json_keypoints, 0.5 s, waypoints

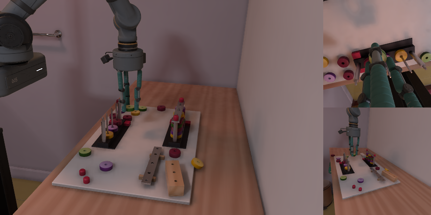R 461 151 125, 1 0 -100, 50 -87 0, 36. Base. Camera 722 -754 504, -15 91 -38, 98 17 3
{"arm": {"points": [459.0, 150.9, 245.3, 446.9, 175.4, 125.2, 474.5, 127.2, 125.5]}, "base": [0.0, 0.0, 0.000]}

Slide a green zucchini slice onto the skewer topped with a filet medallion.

{"arm": {"points": [416.9, 179.9, 274.2, 404.6, 202.9, 154.3, 430.4, 158.0, 154.2]}}
